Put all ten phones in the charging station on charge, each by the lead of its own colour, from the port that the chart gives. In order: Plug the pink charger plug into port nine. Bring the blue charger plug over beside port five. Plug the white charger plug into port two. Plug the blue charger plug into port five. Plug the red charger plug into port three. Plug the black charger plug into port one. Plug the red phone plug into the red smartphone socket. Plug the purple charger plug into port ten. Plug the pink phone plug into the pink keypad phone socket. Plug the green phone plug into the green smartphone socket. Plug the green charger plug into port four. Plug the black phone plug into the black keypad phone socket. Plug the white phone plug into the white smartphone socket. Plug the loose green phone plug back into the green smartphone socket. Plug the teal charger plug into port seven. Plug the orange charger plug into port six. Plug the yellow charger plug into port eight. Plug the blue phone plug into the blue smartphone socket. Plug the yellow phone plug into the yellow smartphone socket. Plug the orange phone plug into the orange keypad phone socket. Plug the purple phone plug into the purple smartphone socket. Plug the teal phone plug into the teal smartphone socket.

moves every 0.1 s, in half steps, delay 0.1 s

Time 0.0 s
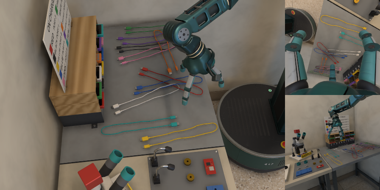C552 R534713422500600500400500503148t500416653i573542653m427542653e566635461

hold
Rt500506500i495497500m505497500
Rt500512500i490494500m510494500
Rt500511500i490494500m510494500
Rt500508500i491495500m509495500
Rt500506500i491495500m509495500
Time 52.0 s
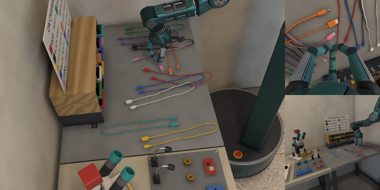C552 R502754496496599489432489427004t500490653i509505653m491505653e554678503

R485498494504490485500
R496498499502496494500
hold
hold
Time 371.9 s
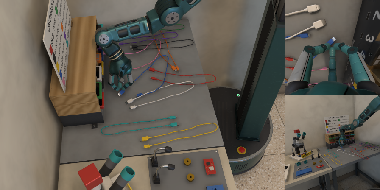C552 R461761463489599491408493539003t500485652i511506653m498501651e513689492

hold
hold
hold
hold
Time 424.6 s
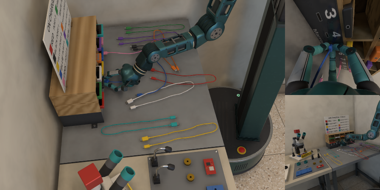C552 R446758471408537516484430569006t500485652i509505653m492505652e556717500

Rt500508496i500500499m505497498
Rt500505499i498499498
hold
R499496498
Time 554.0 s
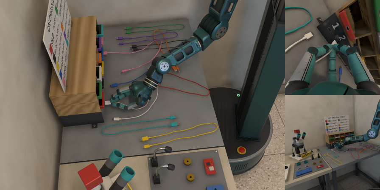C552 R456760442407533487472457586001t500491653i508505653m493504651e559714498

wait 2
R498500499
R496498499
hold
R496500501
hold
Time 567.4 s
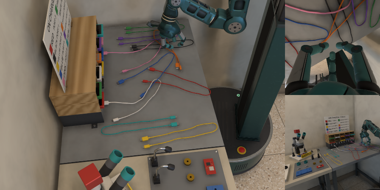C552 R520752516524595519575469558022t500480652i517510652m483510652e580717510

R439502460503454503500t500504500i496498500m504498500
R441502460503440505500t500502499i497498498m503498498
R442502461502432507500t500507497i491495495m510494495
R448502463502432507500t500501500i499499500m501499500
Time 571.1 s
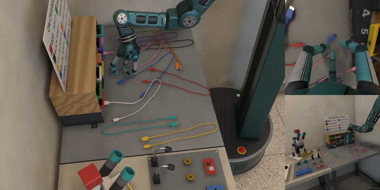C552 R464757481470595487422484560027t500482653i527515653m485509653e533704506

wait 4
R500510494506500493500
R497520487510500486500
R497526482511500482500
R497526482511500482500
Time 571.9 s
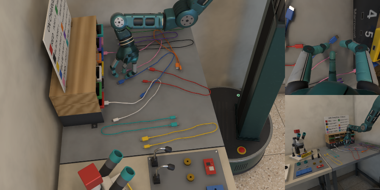C552 R464761479478597492421487559028t500482653i527515653m485509653e528700503

R497524489511500482500
R497520495509500482500
R498514499506500487500
R500508500
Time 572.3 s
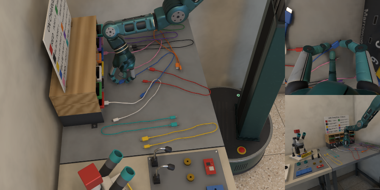C552 R463766478490599499419492559028t500482653i527516653m485509653e518691500

hold
R502502501i500500499
hold
hold
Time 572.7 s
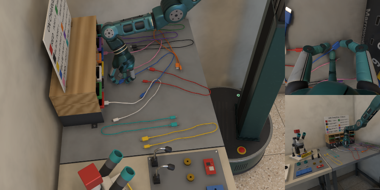C552 R464766478490599499419492559028t500483652i527516652m485509653e518691500

R499502502t500499500i499499499
Ri499499500
Rt500498500
Ri499500502
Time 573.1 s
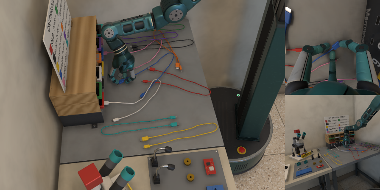C552 R463766478490599499419492559028t500482652i527515652m485509653e518691500

R500502500t500498501
Rt500500501
Rt500501500i500500501
Rt500508500i501501500m505497500
Rt500506501i502501500
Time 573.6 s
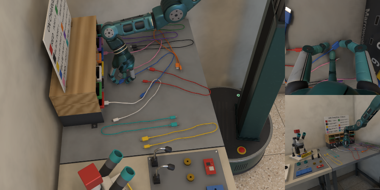C552 R463766478489599499419492559026t500483653i526515653m485508653e518691500

Rt500506501i503502499m505497500
Rt500507500m507496499
Rt500508499i500500499m506497498
Rt500510497i499499500m506497497
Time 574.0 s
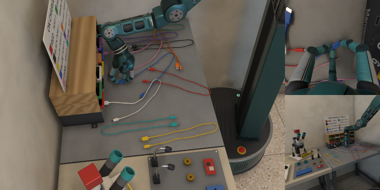C552 R464766478490599499419492559019t500490654i529517652m491505653e518691500

Rt500510495m509495495
Rt500510493m510494494
Rt500507494i498499500
Rt500505495i498499501
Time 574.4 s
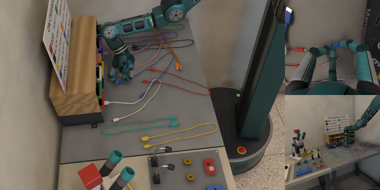C552 R464766478490599499419492559017t500492653i528516652m491505653e518691500

Rt500505495i497498501m510494494
hold
hold
hold
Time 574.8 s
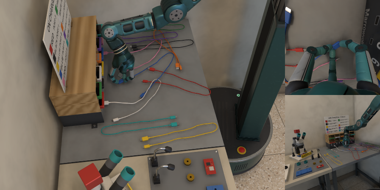C552 R463766478489599499419492559016t500491651i527515653m492505652e518691500

hold
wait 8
R502498501499500502500
R502490501498500506500
R502478501494500513500t500501502i501501499m503498499
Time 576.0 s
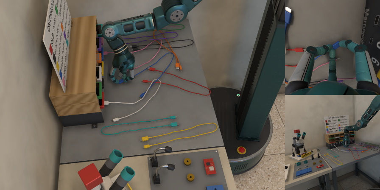C552 R463765478487599498420491559015t500491651i525515653m492505652e521694500

R504472501491498518500t500506500m506497498
R506482502t500507500m507496498
R502494501498500506500t500508499m508495497
R498500499m510494494
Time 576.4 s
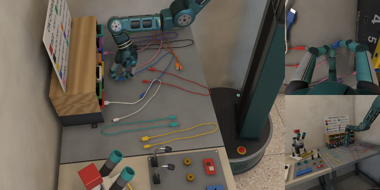C552 R464761478479598494420486559017t500491654i527516652m491505654e527699502

Rt500507496m510494494
hold
hold
Rt500499498i495497501m504498497
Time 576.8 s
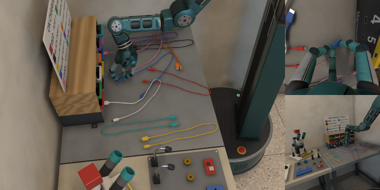C552 R464761478479597494420486559016t500492654i527516652m492505653e527699502

Rt500497498
Rt500497498m506497496
Rt500501497i495497501m508496495
Rt500505498m509495495
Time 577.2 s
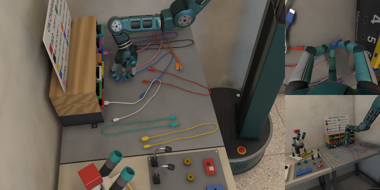C552 R464761478479597494420486559014t500487652i523513654m494504651e527699502

Rt500508499i495497501m509495495
hold
hold
hold
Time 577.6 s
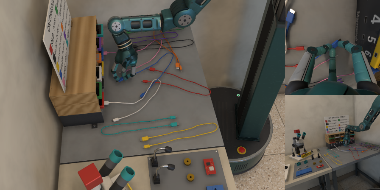C552 R464761478479597494420486559012t500489653i522513656m495503651e527699502

hold
R500494500
R500482500e498480499
R500466500e498462499
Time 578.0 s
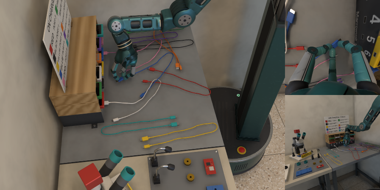C552 R464759478479598494420486559012t500489653i522513656m495503651e527698502

R500452500e498454499
R502450501e500456500
R502454501e500456500
R500468500e498458499
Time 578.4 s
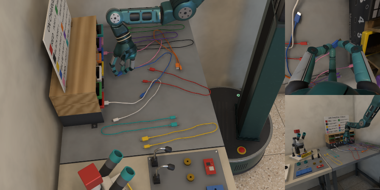C552 R464749478479597494420486559012t500489653i522513656m495503651e527689502

R500486500
hold
hold
hold
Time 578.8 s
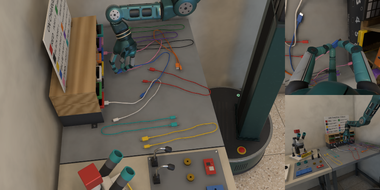C552 R464748478479597494420486559012t500489653i522513656m495503651e527686502

hold
R498474499498502508500
R497448497497504518500
R491424493494512529500
R482408489492520535500
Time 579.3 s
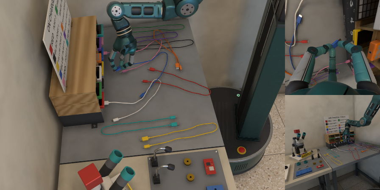C552 R463740478470595493423480561012t500489653i522513656m495503651e533690503

R473400486489526532500
R463400483487528525500
R452414484487526515500
R442430486489522503500
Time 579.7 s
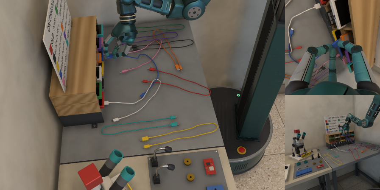C552 R454717474449586494443471577012t500489653i522513656m495503651e533690502

R441464488493514494500
R450494492499508489500
R472506496
R490502499
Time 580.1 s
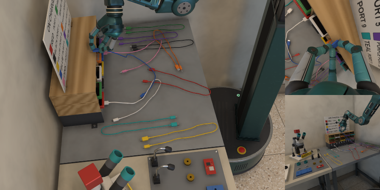C552 R445713472453588495448476582012t500489653i522513656m495503651e523682500

R500500500500500500500
hold
hold
hold
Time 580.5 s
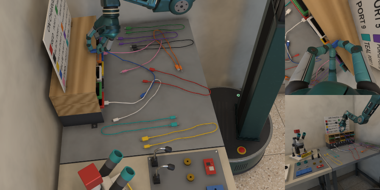C552 R444713472453588496448476582012t500489653i522513656m495503651e523682500

hold
hold
hold
hold
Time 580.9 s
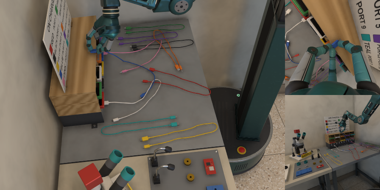C552 R444714472453588495448476582012t500489653i522513656m495503651e523682500

R501506502
R501514504
R501516504499500502500
R499510502
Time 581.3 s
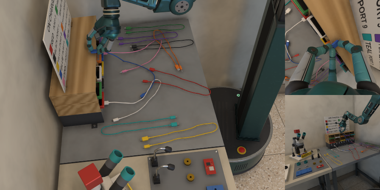C552 R445715473453588495448476582012t500489653i522513656m495503651e524683501

R500508500
R500508500
Rt500503499m499500501
Rt500505498
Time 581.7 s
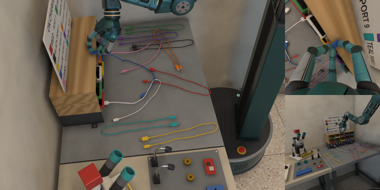C552 R444716473452587495448476582012t500489653i523513656m495503651e524683501

Rt500507497m498501501
Rt500510495
Rt500511495
Rt500511494m500500499
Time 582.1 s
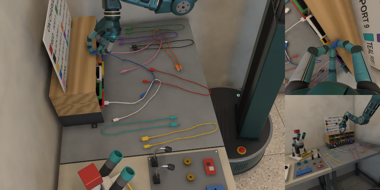C552 R444716473451587495448476582011t500492652i522513656m493504652e524683501

hold
hold
hold
hold
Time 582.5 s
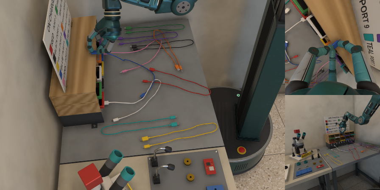C552 R445716473451587495448476582010t500494651i522513656m493504651e524683501

Rt500493500i505503499m495503500
Rt500494499
Rt500494499m495503500
Rt500493501i505503499m496502500
Rt500497501i499500498m499501500
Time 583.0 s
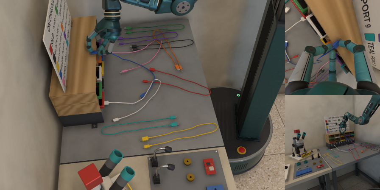C552 R444717473452588495448476582021t500488650i527515655m488507651e525684501

Rt500500502i496498498
Rt500502501i495497498
hold
Ri497498499
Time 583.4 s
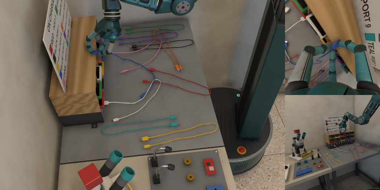C552 R445717473452588495448476582021t500487652i524514653m487508651e525683501

Ri497498500
Ri497498500m501500500
Rt500501500i496498500
Ri496498499
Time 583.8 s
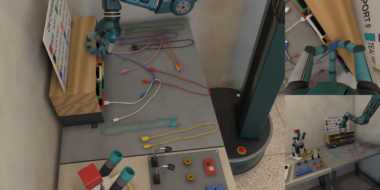C552 R444717473452588495448476582019t500487652i522513653m487507651e525683501

hold
Rt500502499i496498497
hold
Ri497498498
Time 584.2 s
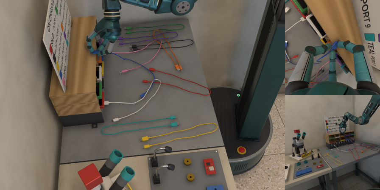C552 R444717473452588495448476582019t500487652i522513653m487507651e525683501

Ri497498498
hold
hold
hold
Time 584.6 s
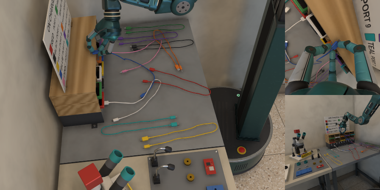C552 R445717473452588495448476582019t500487652i522513652m487507651e525684501

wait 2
R500500500501500496500
R500500500500500492500
R498500499500500492500
R498500499500500492500
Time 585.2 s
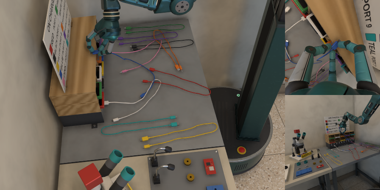C552 R445717473455589495447478582019t500487652i523513652m487507651e523682500

hold
hold
hold
hold
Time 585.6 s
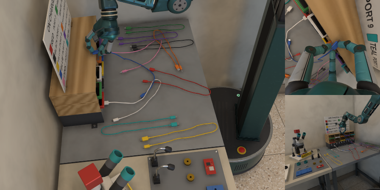C552 R444717473458590496447479582019t500487652i523513652m487507651e522681500

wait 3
Rt500505501i499500501m505497500
Rt500506500
Rt500507500i497498501
Rt500507499i496498501m505497500
Rt500508498i495497500m505497500
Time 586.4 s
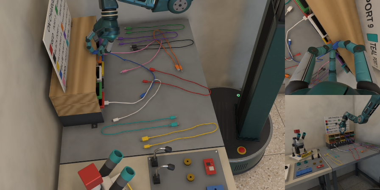C552 R445717473458590495447479582015t500491654i523513654m490506653e522681500

Rt500509497i494497499
Rt500509494i495497497m506496498
hold
hold
hold
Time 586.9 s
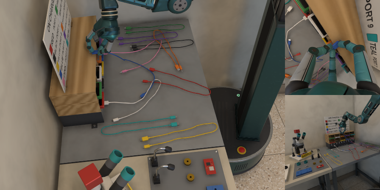C552 R445717473458590495447479582014t500491653i523513653m491505654e522681500

hold
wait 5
R498498499
R498494499
R498490499
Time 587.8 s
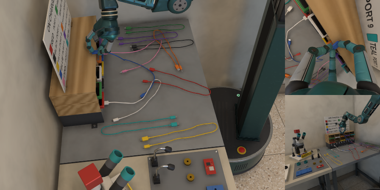C552 R445717473458591496447479582014t500491653i523513653m490506654e521681500

R500488500
hold
hold
hold
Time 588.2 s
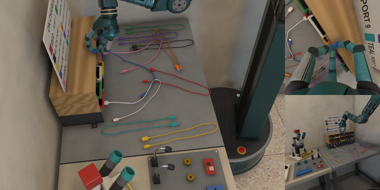C552 R445715473458591496447479582014t500491653i523513653m490506654e521680500

hold
Rt500501499i495497501m506497496
Rm507496496
Rm509495495
Rt500504498m510494494
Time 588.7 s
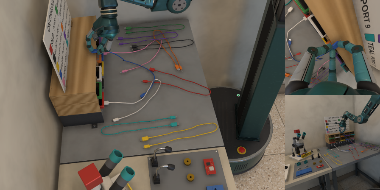C552 R445715473458591496447479582014t500490653i522512655m491505653e521680500

Rt500505498
Rt500507497i496498500m510494494
hold
hold
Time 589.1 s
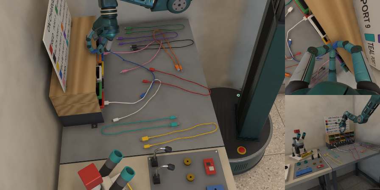C552 R445715473458591496447479582013t500490653i521512656m491505653e521680500

hold
R514498502501500504500
R526498503499500510500
R536502504499500518500
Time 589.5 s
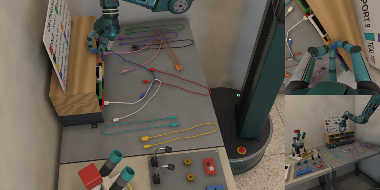C552 R447715473455589495447477582012t500490653i521512656m491505653e525683501

R541508503498500529500
R534518503498500537500
R522528502496500543500
R512538501495500546500
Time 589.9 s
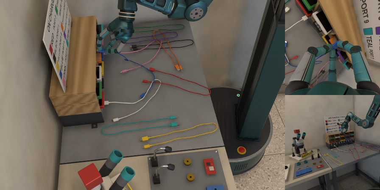C552 R453719474431572493456465583012t500490653i521512656m492505653e543695503

R506544500495500546500
R502546501496500545500
R498546499496500543500
R490534499497500541500
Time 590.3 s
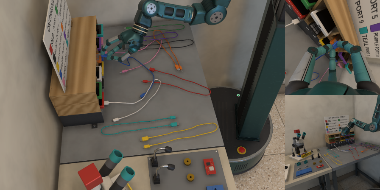C552 R453726473414550492467456584012t500490653i521512656m492505653e561701506

R482520499497500534500
R480508498498500520500
R482500499
R488490499499500502500
